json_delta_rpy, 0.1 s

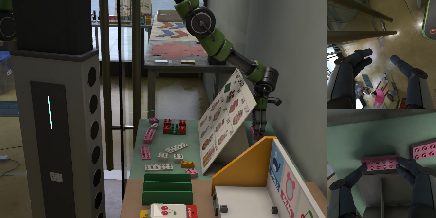R 312 -639 799, 0 0 -100, -97 -25 0, 67, tips 0 -41 145, 12 43 147, -12 43 146. L 337 167 957, 52 -11 -85, -83 18 -53, 41, tips 0 29 145, 12 -28 147, -12 -28 147. Base. Camera -1147 -645 1436, 89 25 -37, 27 -96 2

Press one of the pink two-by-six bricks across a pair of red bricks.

{"right": {"position": {"x": 3.5, "y": 2.8, "z": 5.1}, "rotation": {"roll": -0.2, "pitch": 0.5, "yaw": 1.0}, "grip": 0.41}}
